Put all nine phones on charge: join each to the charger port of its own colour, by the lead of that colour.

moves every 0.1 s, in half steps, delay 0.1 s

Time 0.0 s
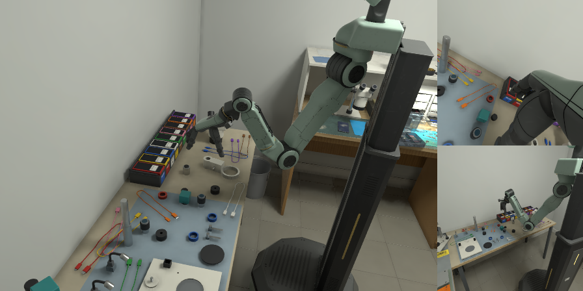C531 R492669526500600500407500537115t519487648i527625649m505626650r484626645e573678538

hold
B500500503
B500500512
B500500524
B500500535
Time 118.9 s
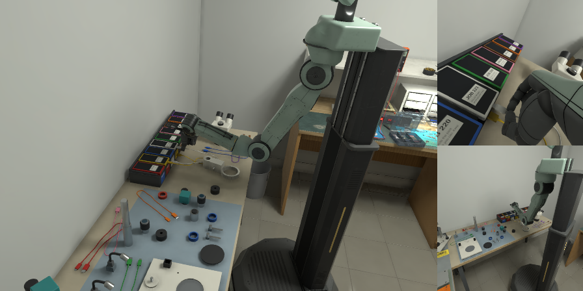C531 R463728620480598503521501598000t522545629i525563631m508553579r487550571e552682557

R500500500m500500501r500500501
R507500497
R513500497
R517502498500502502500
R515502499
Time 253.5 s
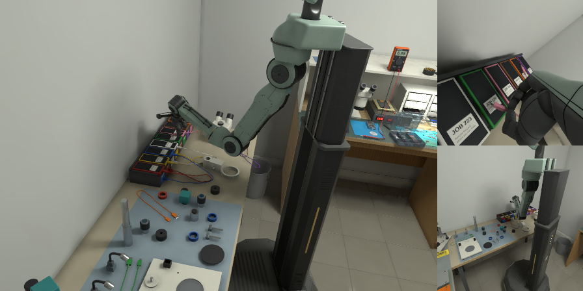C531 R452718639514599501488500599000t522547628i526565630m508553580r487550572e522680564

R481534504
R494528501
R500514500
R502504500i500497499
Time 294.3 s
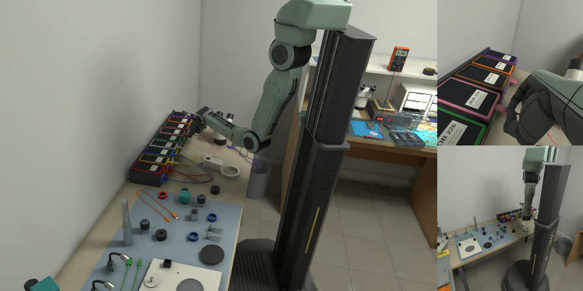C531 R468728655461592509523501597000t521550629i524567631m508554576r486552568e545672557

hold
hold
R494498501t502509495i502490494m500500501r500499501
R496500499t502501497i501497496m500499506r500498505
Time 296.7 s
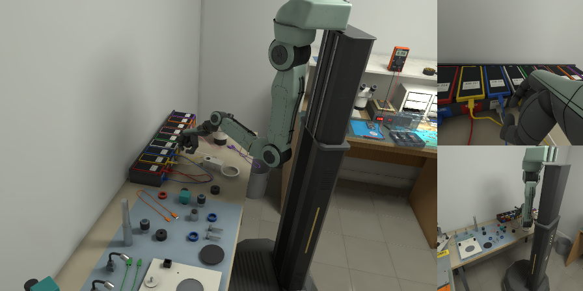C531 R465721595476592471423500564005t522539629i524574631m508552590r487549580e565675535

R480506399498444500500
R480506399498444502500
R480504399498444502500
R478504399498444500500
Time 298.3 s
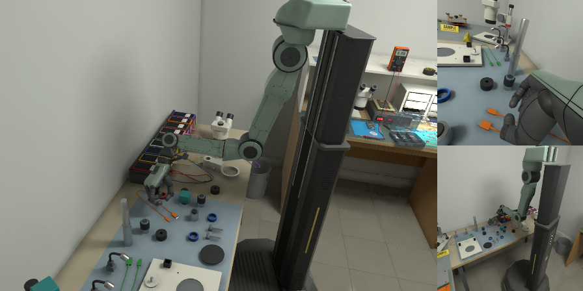C531 R451732511528592474431501428005t522539629i524574631m508552590r487549580e538672542

R497518487
hold
hold
R500500500
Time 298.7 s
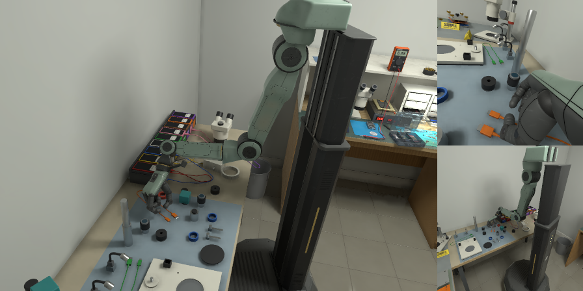C531 R451736509528592474430501428005t522539629i524574631m508552590r487549580e537672542

R500502498
R506514493500498502500
R509526488
R509530490
R505528495
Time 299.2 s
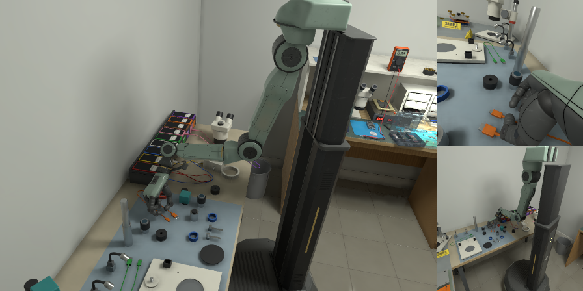C531 R452740507527593474431500428005t522539629i524574631m508552590r487549580e538672541

R500524498
R500520500
R500512500
hold
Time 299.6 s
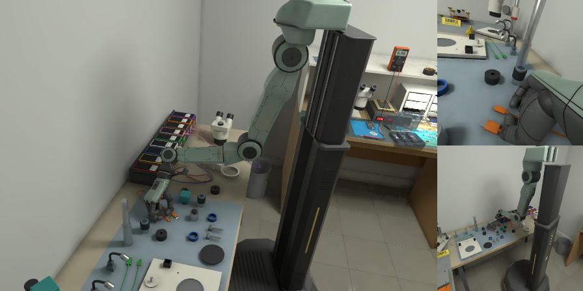C531 R452744507527592474431500428005t523539628i524574631m508552590r487549580e537672541

hold
Rt499502500i500496500
Rt499504500i500495500
Ri500495500
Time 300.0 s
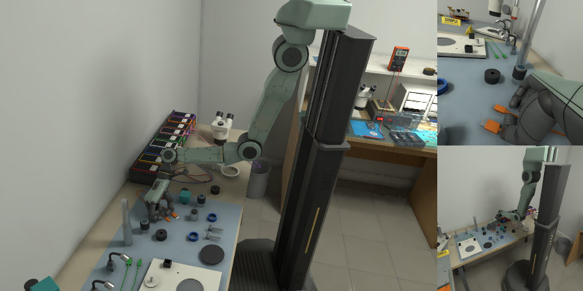C531 R452744507527593474431500428004t523539628i524572631m508552590r487549580e537672541

Ri501495500
Rt500503500i501495500
Ri501495500
Rt499503501i500495500
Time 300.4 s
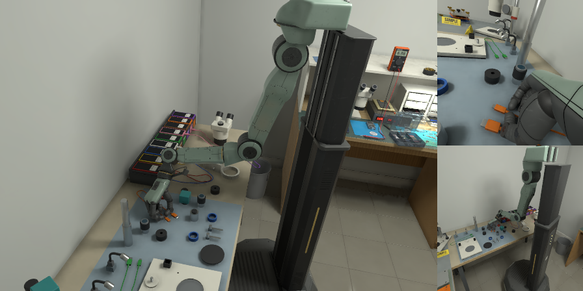C531 R452744507527593474431500428000t523542628i525567631m508552590r487549580e537672541

Rt499504500i500495499
Ri500495499
Rt499500500i500499500
Rt500502499i501497498m500500499r500500499
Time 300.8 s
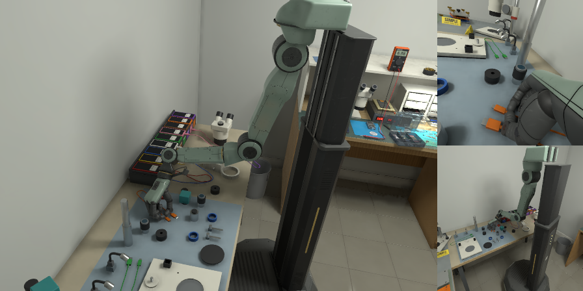C531 R452744507527593474431500428000t523545629i525562631m508552590r487549580e537672541

Rt500505498i501495497m500499496r500500496
Ri501494497
Rt500506498m500500496r500500496
Ri501494496m500500496r500500497
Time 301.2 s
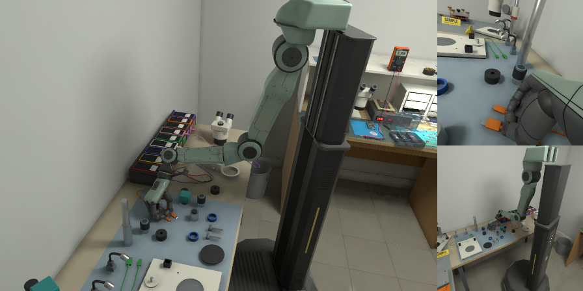C531 R452744507527593474431500428000t523544628i525562631m508552586r487549576e537672541

Rm500500496r500500497
Rm500500496r500501497
R500494498
R500478498m500500496r500501497
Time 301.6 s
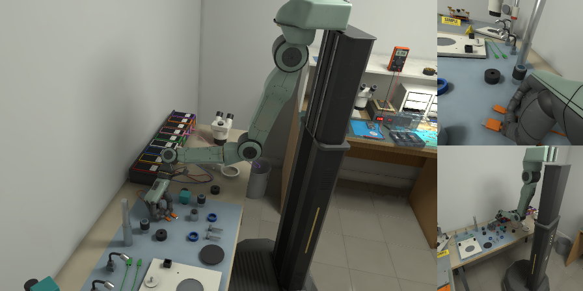C531 R452744507527593474431500428000t522544628i525562631m508552581r487549572e537672541

R500454500i501495497r500501497
R502430500497502497500t501504499i501496498m500501497r500501497
R506408501489506493500i501497498m500501499r500501499
R510392500482510490500t500504498i501496497m500501500
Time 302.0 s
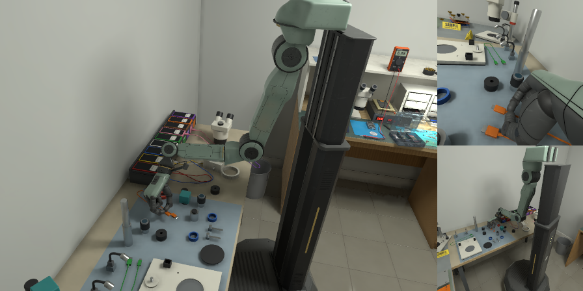C531 R453732506528592472430499429000t522545629i525562631m508553577r487551569e540673541

R512384501479512485500i501495497
R512382501477512483500t501505497m500501499
R512382501477512484500i501494497r500501499
R512382501477512484500t501506497i501494496
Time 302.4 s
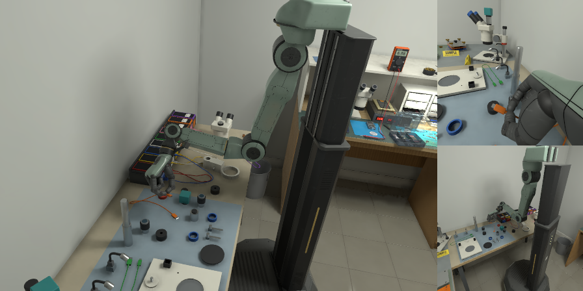C531 R455706506533583455423496436000t522544629i526562631m508554577r487551569e542673543

R512382501475512484500m500500499
R512382501475514484500
R512382501475514482500
R513382499475512482500
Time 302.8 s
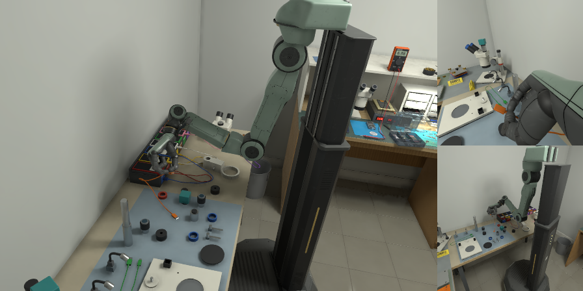C531 R458680505535570438416494446000t523545629i526562631m508554576r486552568e541673544

R513380499477512484500
R513382499477512484500
R513382499475512484500
R512382501475512484500
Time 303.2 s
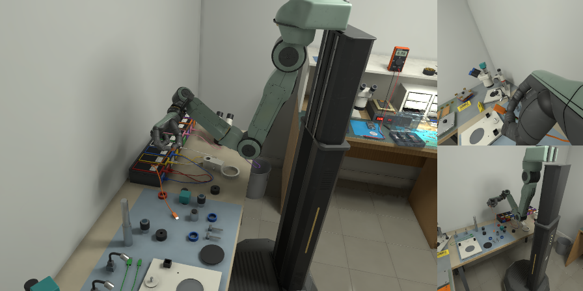C531 R461653504535555424411496455000t523544629i526562631m508554576r486552568e537672546

R512382501477512484500
R513382499476512486500
R511380498480510489500
R508380500484508490500
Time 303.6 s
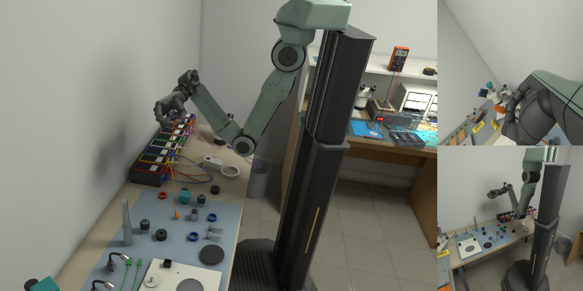C531 R464626504532538413407498464000t523544629i526562631m508554576r486552568e530669549

R506386499489504493500
R502398500495502497500
R500420500
R500446500
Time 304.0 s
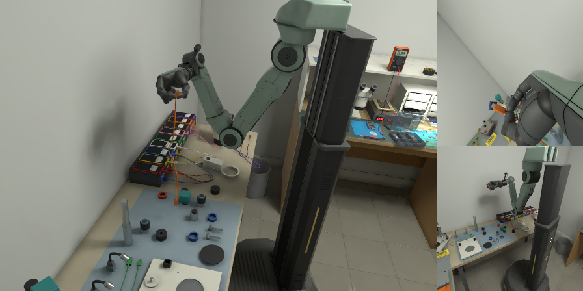C531 R465602504531532410405500468000t523544629i526562631m508554576r486552568e514662554

R500468498
R500486500
Ri501495497r500500499
R500500500498500500500t500504498i500496498
